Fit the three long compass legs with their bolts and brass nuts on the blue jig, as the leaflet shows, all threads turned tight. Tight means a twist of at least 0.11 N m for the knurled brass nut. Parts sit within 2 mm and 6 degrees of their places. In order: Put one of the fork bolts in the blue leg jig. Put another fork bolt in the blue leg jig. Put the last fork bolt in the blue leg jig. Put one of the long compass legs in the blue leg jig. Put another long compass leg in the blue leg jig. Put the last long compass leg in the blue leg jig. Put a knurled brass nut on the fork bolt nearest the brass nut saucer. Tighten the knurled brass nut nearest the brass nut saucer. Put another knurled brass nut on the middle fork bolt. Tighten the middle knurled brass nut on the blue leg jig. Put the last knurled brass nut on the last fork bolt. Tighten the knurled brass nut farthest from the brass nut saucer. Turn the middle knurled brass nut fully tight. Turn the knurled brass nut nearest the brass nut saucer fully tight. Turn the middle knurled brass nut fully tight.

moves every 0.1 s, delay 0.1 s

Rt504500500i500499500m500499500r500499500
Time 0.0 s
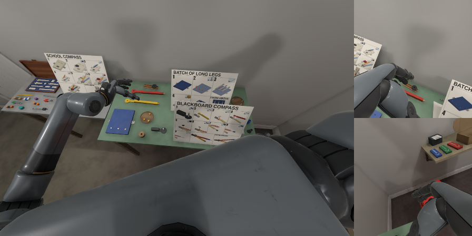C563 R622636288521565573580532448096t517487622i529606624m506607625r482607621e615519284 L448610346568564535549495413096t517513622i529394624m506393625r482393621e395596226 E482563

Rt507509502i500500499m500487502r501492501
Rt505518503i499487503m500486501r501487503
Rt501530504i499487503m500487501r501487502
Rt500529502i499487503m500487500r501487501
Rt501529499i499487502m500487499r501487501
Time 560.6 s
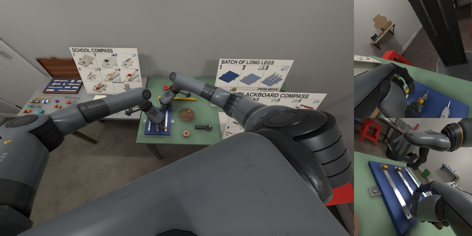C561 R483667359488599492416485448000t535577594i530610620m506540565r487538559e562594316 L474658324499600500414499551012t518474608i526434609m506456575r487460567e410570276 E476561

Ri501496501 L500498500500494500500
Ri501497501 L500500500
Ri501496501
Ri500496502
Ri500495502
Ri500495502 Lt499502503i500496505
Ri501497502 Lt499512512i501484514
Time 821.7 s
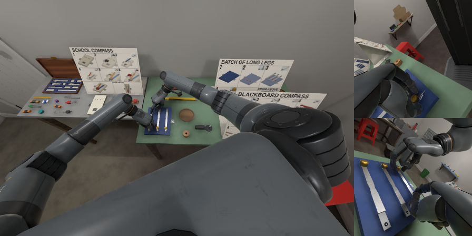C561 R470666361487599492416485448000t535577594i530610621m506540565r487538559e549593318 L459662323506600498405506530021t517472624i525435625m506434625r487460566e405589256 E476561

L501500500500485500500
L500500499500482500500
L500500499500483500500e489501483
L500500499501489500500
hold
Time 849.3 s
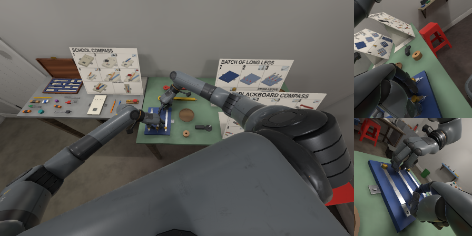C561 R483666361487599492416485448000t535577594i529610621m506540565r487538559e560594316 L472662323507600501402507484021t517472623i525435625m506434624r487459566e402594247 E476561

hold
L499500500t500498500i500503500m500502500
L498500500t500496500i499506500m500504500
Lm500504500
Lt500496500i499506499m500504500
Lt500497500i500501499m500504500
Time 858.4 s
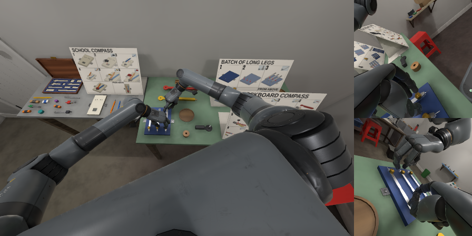C561 R493662360487599493416486448000t535577594i530610621m506540565r487538559e571592314 L482656323506600500400506497021t517472624i525434625m506434625r487459566e405592253 E476561

R507507499 L508510500501494500500
R502507500 L503511500500497500500
R500506500 L500510500
R499504500 L500509500
R500503500 L500507499
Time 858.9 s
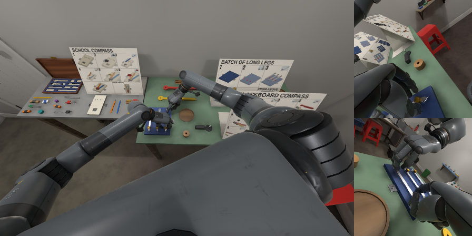C561 R496666360488599493416486448000t535577594i530610621m506540565r487538559e571593313 L485661323506600500401506488021t517472624i525434625m506434625r487459566e408595252 E476561

R500502500 L500504499
hold
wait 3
R500501500
hold
hold
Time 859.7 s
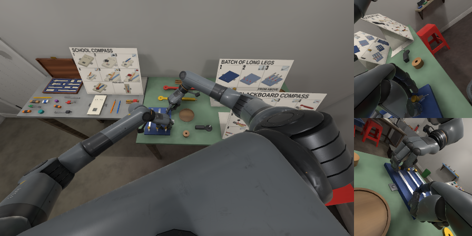C561 R496666360487599492416485448000t535577594i530611620m506540565r487538559e570593313 L485662323506600501401506488021t517472624i525434625m506434625r487459566e408595252 E476561

Ri500499501 L499500501500500499500t500496500i500503500m500503500
L498500501501500498500t500494500i500505500m500505500
Ri500498501 Lt500494500i500505500m500505500
Ri500499500 Lt500494500i499505500m500505500
Lt500494500i500501500m500505500
Ri500499500 Lt500499500m500505500
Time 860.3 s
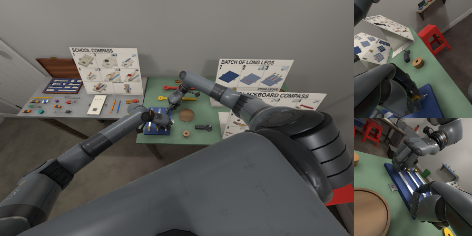C561 R496666360487599492416485448000t535577594i530610621m506540565r487538559e570593313 L485662323508600501401508488010t517466624i525439625m506440625r487459566e407595251 E476561

Lt501492497i500505498m500503498
L500501500t502481492i499511496m500508495r500500498
Ri500498501 Lt504470487i499516495m500513493r500500497
Lt504469486i499516494m500516492
Lt505471487r500500497
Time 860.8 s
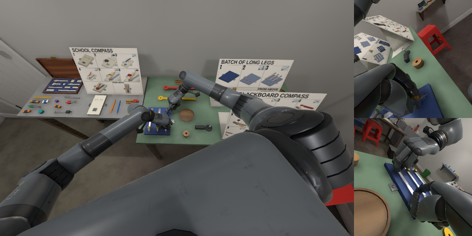C561 R496666360487599492416485448000t535577594i530610621m506540565r487538559e570593313 L485662323508600501401508489005t516463623i525441625m506441625r487459564e407595251 E476561

Lr500500497
hold
Lm500516491r500500497
Lt504478491i499512496m500513494
Lt501492498i500504499m500504498r500500501
Lt500501500i500499500m500499500
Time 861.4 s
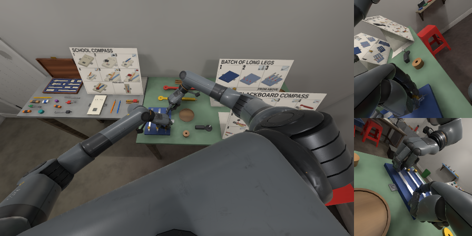C561 R496666360487599492416485448000t535577594i530610621m506540565r487538559e570593314 L485662323508600501401508489005t515462623i525441625m506441625r487459559e407595252 E476561

Lt500501500i500499500
Lt500501500i500498500m500498500
Lt500501499i500498499m500497500
Lt500506499i501495499m500494500r500500501
Lt501508500i501494500r500500503
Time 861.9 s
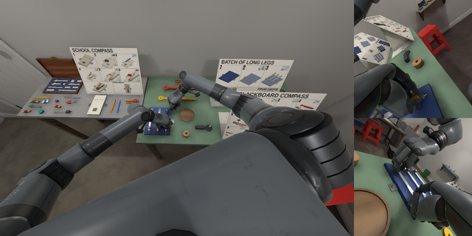C561 R496666360487599492416485448000t535577594i530610621m506540565r487538559e570593313 L485662323507600501401508488012t515466623i525438624m506438625r487459561e408595251 E476561

Lt501506500i500497500r500500504
hold
Lt501500500i500501500m500500499r500500502
R500501500
Lm500501500r500500501
Ri500498500
hold
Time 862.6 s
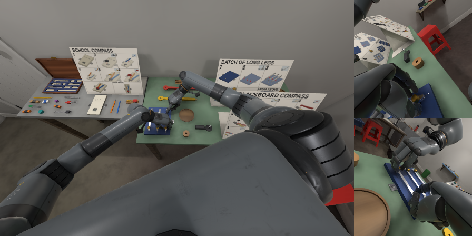C561 R496666360487599492416485448000t535577594i530610620m506540565r487538559e570593313 L485662323508600501401508488021t517472623i525434624m506435625r487459566e408595251 E476561

hold
L500501499500499500500
Ri500497501
Ri500498501 L500501499500499500500
hold
hold
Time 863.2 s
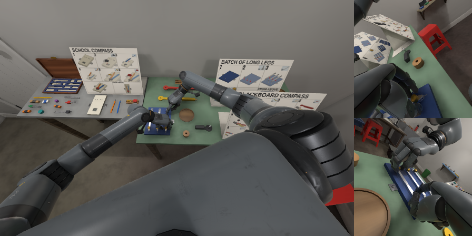C561 R496667360487599492416485448000t535577594i530610620m506540565r487538559e570593313 L485663322508600501401508487021t517472623i525434624m506435625r487459566e407596251 E476561

Ri500497501
Lt500498500i500502500m500503500
Ri500497502 Lt500496500i500504500m500505500
Li500504500m500505500
Lt500496500i500505500m500505500
Lt500497500i500505500m500501500
Ri500499500 Lt500497500i500505500
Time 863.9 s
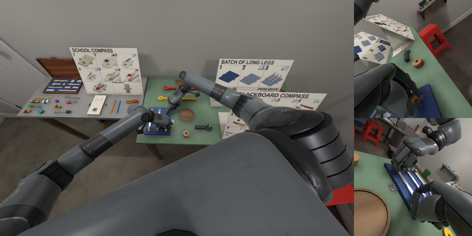C561 R496666360487599492416485448000t535577594i529610621m506540565r487538559e570593313 L485662323508600502401508487011t517467623i525439625m506440625r487459566e407596251 E476561

Lt500497500i500505500
Lt500497499i500502499m500504499
Ri500498501 Lt501487495i499507497m500509496r500500498
Lt502478491i499511495m500512494r500500497
hold
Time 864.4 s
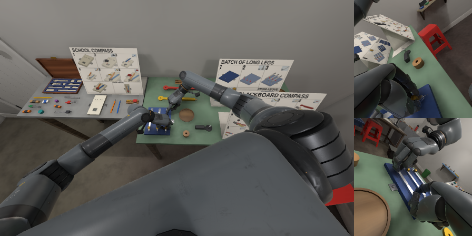C561 R496666360487599492416485448000t535577594i530610621m506540565r487538559e570593313 L485662322508600502401508487006t517465623i524442624m506441624r487459565e407596251 E476561

Lt503478491i499511495m500512494r500500497
Ri500498500 Lt504476490i499513495m500513494r500500497
Lt504474488i499514494m500514493
Lt504473488m500515492r500500497
hold
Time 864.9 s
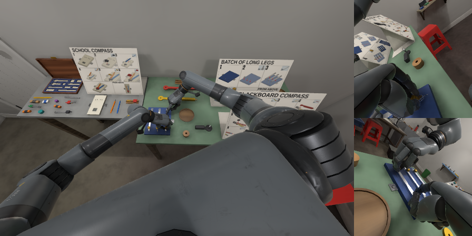C561 R496666360487599492416485448000t535577594i530610620m506540565r487538559e570593313 L485662322508600502401508487005t516463622i524443624m506441624r487459561e407596251 E476561

Ri500498501
Ri500497501 Li499515494r500499498
hold
Ri500498501
Ri500498501 Lr500499499
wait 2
L499501501499502501500
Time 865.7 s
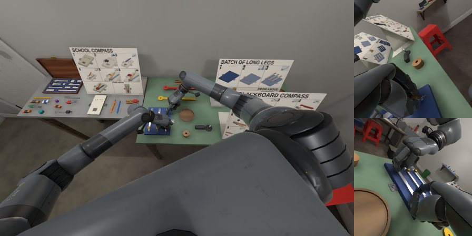C561 R496666360487599492416485448000t535577594i530610620m506540565r487538559e570593313 L485662322508600502401508487005t516463622i524443624m506441624r486458557e407596251 E476561

L499501501499505500500
L499501501500506500500
L499500501500506500500
L499500501500506501500
L500500501500505501500t504477490i499514494m500513494r500499499
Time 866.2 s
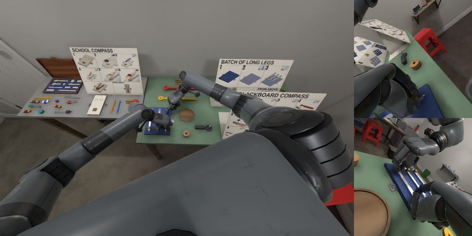C561 R496666360487599492416485448000t535577594i530610621m506540565r487538559e570593313 L485662322508600501400508497004t517463622i524443624m506442624r486458557e408595253 E476561

L500500501500503500500
Ri500498501 Lt504474488i499516493m500514493
hold
hold
L499501501500503500500
L499500501500505500500
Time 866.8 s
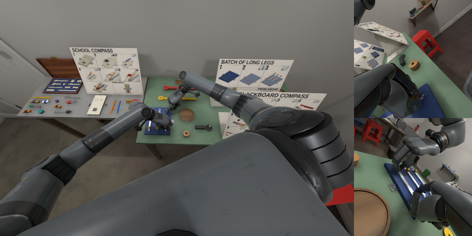C561 R496666360487599492416485448000t535577594i530610621m506540565r487538559e570593313 L485662323508600500400508501004t518463622i524443624m506442624r486457556e409594255 E476561

L499500501499505500500
L500500500499506501500
L500500500500506501500
L499500500500505500500t501477491i499515494m500512495
Lt500483494i499512496m500509497
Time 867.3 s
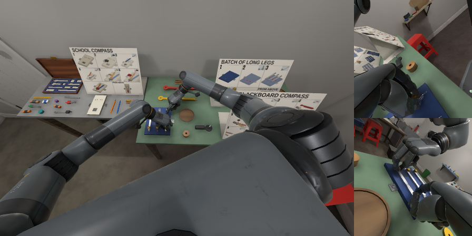C561 R496666360487599492416485448000t535577594i530610621m506540565r487538559e570593313 L485662323507600499401507511004t519463622i524442624m506443624r486457556e410593258 E476561

L499500500500501500500t500480492i499514495m500510496
Ri500498501 Lt501477490i499515494m500511495
L500501500t501474488i499517492m500512493
hold
L499501500500502500500
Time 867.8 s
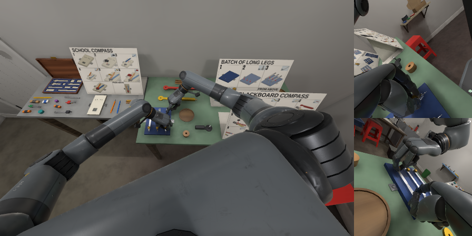C561 R496666360487599492416485448000t535577594i530610621m506540565r487538559e570593313 L485662323508600499401508513004t519463623i524442625m506443624r486457556e411593258 E476561

L499500500500504500500i499516493m500512494
L499500500500505500500
L500500500500505500500
Ri500499500 L500500500500505501500
L500500500499505501500
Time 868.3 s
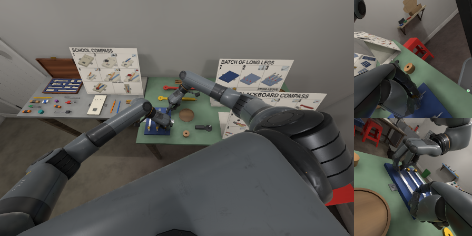C561 R496666360487599492416485448000t535577594i530610621m506540565r487538559e570593313 L485662323508600499402508520004t519463623i524442624m506443624r486457556e412592260 E476561

Ri500498500
L499500499500501500500
L499500499
Lt499475489
Ri500497501
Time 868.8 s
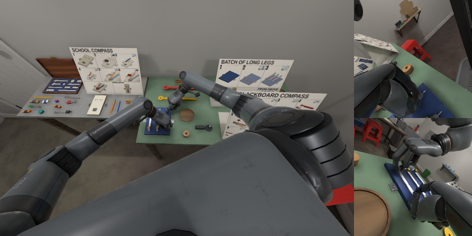C561 R496667360487599492416485448000t535577594i530610620m506540565r487538559e570593313 L485662322507600499403507523004t519463623i524442624m506443624r486457556e412592260 E476561

L500500499500502500500
Ri500497502 L500500499500503500500
Ri500497502 L499500499500503500500
L499500499500503500500
L500500499500504500500
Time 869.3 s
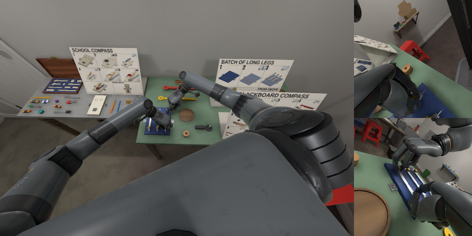C561 R496666360487599492416485448000t535577594i530610621m506540565r487538559e570593313 L485662322507600499404508526004t518463623i524442624m506443624r486457556e413592261 E476561

Ri500498501 L500500499500504500500
hold
hold
Ri500499500 L500500498500502500500
Ri500498500
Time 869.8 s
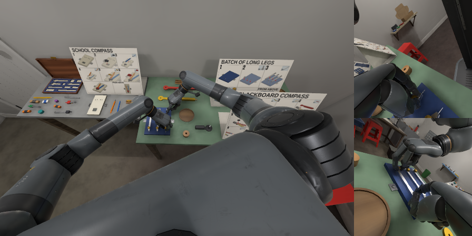C561 R496666360487599492416485448000t535577594i530610621m506540565r487538559e570593313 L485662322507600498405508530004t518463623i524442624m506443624r486457556e414592262 E476561

Ri500499500 L499500498499503500500
Ri500498501 L499500498499503501500
L500500498500503501500
Ri500497501 L500500498500503500500
hold
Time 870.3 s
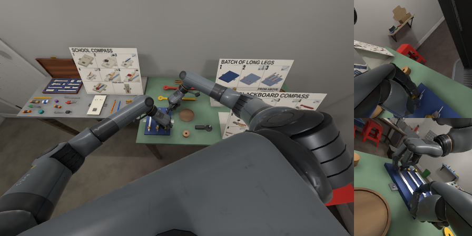C561 R496666360487599492416485448000t535577594i530611621m506540565r487538559e570593313 L485662322507600498406507534004t518463623i524443624m506443624r486457556e415591263 E476561

hold
Lt499475488
hold
Lt499480492i499512495m500508496
Lt499493498i500504499m500503499
Lt500501500i500499500m500499500
Lt500501500i500499500m500499500
L499501498t500501500i500498500m500498500
Lt500501500i500498500m500499500
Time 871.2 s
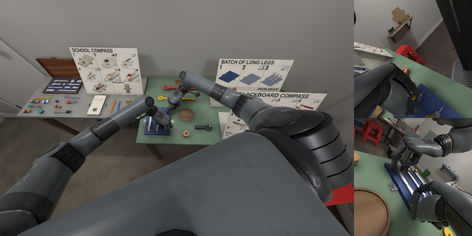C561 R496666360487599492416485448000t535577594i530610621m506540565r487538559e570593313 L485662322507600497407508535009t518466623i525441624m506441625r486457556e415591263 E476561

Lt500505500i501494500m500495499r500501502
Lt499506500i501493500m500494499r500502505
Lm500494499r500503506
Li500498500m500498500r500502507
Lr500501505
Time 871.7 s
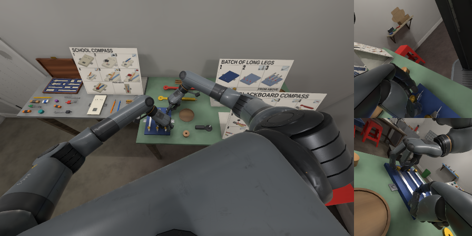C561 R496666360487599492416485448000t535577594i530610621m506540565r487538559e570593313 L485663322507600497407508535022t517472623i525434624m506434624r487459562e415591263 E476561

Li500501500r500500504
hold
hold
L501500502500490500500
L502500503500480500500
L501500501500476500500
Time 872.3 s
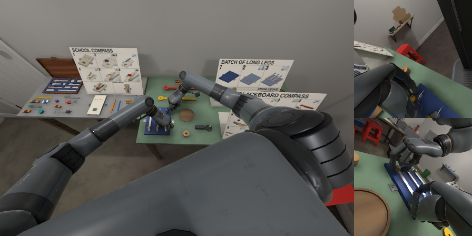C561 R496666360487599492416485448000t535577594i530610621m506540565r487538559e570593313 L485663322507600498405507530021t517472623i525434624m506434624r487460566e414592262 E476561

L500500500501476500500
L501500499501478500500e487505480
L501500499500481500500
L500500500500489500500
L500500500
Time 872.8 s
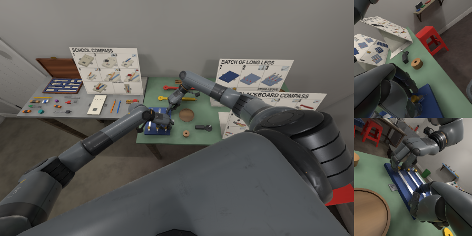C561 R496666360487599492416485448000t535577594i529610621m506540565r487538559e570593313 L485662323507600501401507488021t517472623i525434624m506434624r487460566e408595252 E476561

hold
hold
Lt500499500i500502500m500502500
Ri500499501 Lt500496500i500504500m500504500
Li500504500
Li500504500m500504500
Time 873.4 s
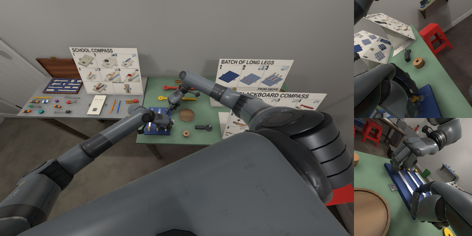C561 R496666360487599492416485448000t535577594i530610621m506540565r487538559e570593313 L485662323507600501401507485017t517470623i525437624m506437624r487460566e407595251 E476561

Ri500499500 Lt500497500i500504500m500504500
Lt500497500i500504500m500504500
Lt500499500i500505500m500504500
Li500501500m500499500
Lt501489497i500505498m500504498r500500499
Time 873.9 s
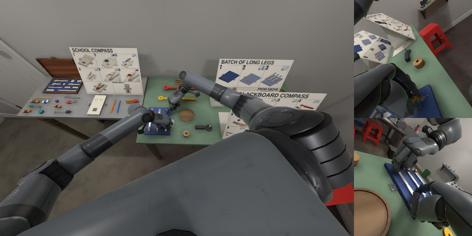C561 R496666360487599492416485448000t535577594i530610620m506540565r487538559e570593313 L485662323507600501401507486010t517468624i525442625m506441624r487460566e407595251 E476561

Lt502477491i499510495m500509495r500500497
Ri500498501 Lt503470487i499514494m500513494
Lt504472488r500500497
Li499514494m500514493r500500497
L500501501500499500500r500500497
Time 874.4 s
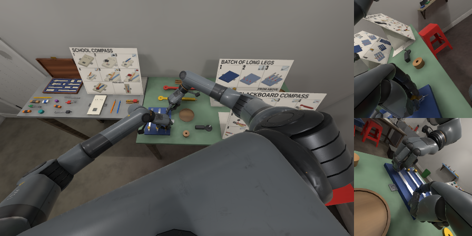C561 R496666360487599492416485448000t535577594i530610621m506540565r487538559e570593314 L485662323507600501401507486005t516464622i524443624m506441624r487460562e407595251 E476561

Lr500500497
hold
Lr500499497
Ri500499500
hold
Lt506474489r500499499
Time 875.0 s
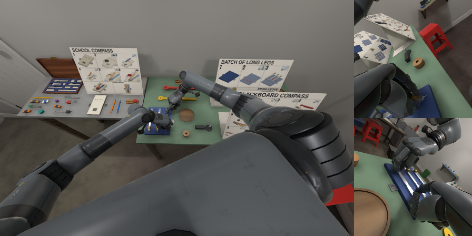C561 R496666360487599492416485448000t535577594i530610620m506540565r487538559e570593314 L485662323507600501401508485005t516464622i524443624m506441624r487458557e407595251 E476561

hold
L499500501500500500500
L499501501500504500500
L500501502500508500500
L500501501499510500500
L500500501499510500500
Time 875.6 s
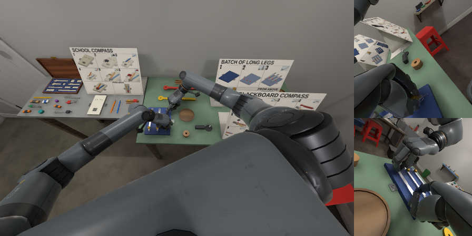C561 R496666360487599492416485448000t535577594i530610620m506540565r487538559e570593314 L485662323508600501401508494005t517464622i524443624m506442624r487458557e408595253 E476561

L500500501500510500500
L500500501500509500500
hold
Ri500498501
hold
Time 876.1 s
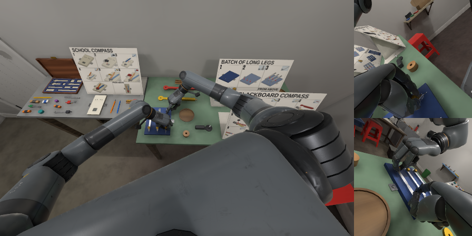C561 R496666360487599492416485448000t535577594i530610620m506540565r487538559e570593313 L485662323508600499401508507004t518464623i524443624m506443623r487458557e410593257 E476561

hold
L500500500500503500500
L500500500500506500500
L500500500500507500500
L500500500500506500500
L500500500500506500500
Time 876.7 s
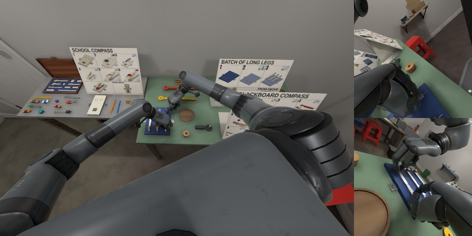C561 R496666360487599492416485448000t535577594i530610621m506540565r487538559e570593313 L485662323508600499402508516004t519464623i524443624m506444623r487458557e411592259 E476561

L500500500500506500500
Lt501478490i499513495m500511494r500499499
Lt500483494i499510497m500508496
hold
Lt500484494i499511496
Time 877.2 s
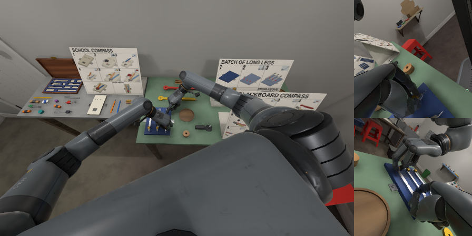C561 R496666360487599492416485448000t535577594i530610621m506540565r487538559e570593313 L485662323508600499403508521004t519464623i524442625m506444623r486457556e412592260 E476561

Lt500483493
Lt500478491i499513495m500510495
L500500499500502501500t501476489i499514494m500511494
L500500499500504501500t501475489i499515494
L500500499500504500500m500512494
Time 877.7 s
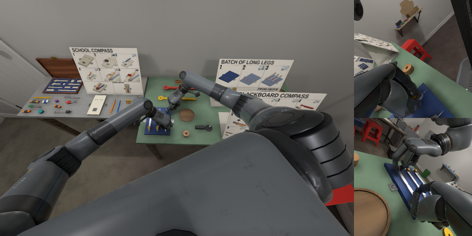C561 R496666360487599492416485448000t535577594i530610620m506540565r487538559e570593313 L485662323507600499403507524004t519464623i524443624m506444623r486457556e413592261 E476561

L500500499500504500500
L499500499500504500500
L499500499500504500500
hold
Ri500497501
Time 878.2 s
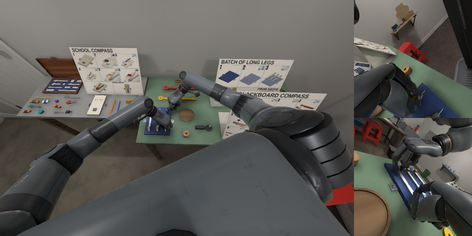C561 R496666360487599492416485448000t535577594i530610620m506540565r487538559e570593313 L485662322507600498405508530004t519464623i524442624m506444623r486457556e414591262 E476561

Lt499475489
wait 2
L500500498499502500500
L500500498499503500500
L500500498500504500500
L500500498500504500500
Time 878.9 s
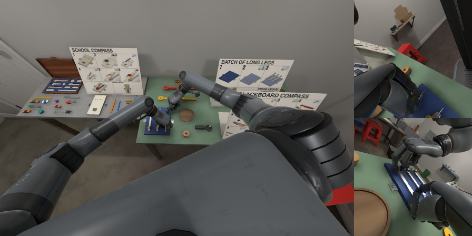C561 R496666360487599492416485448000t535577594i530610620m506540565r487538559e570593313 L485662322507600498406508532004t519464623i524442624m506444623r486457556e414591263 E476561

L499500498500504500500
L499500498500503501500
L500500498500502501500
hold
hold
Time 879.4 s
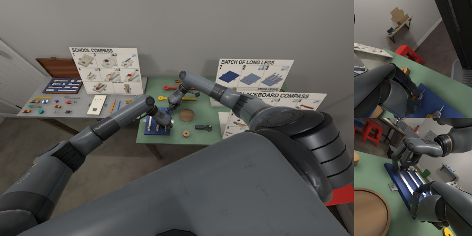C561 R496666360487599492416485448000t535577594i530610620m506540565r487538559e570593313 L485662322507600498407507536004t519464623i524443624m506445623r486457556e415591264 E476561

L499500498500502500500
L499500498500503500500
L499500498500504500500t498475489m500511494
L499500498500504500500
L499500498499504500500
L499500498499503500500
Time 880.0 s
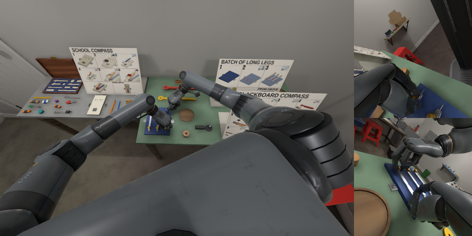C561 R496666360487599492416485448000t535577594i530610620m506540565r487538559e570593313 L485662322507600497409507541004t518464623i524443624m506444623r486457556e416590265 E476561

L499500498500502500500
hold
hold
L499500498500502501500
Ri500498502 L499500498500504501500
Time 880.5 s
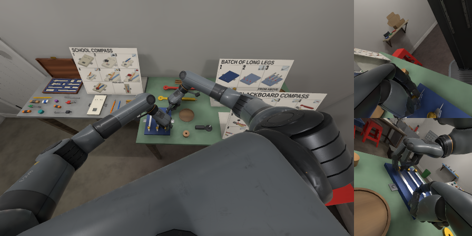C561 R496666360487599492416485448000t535577594i530610620m506540565r487538559e570593313 L485662322507600497410508542004t518464623i524443624m506445623r486457556e417590266 E476561

L499500498500504500500
L499500498500504500500
Ri500498501 L499500498500504500500
Ri500497501 L499500498500504500500
Ri500498500
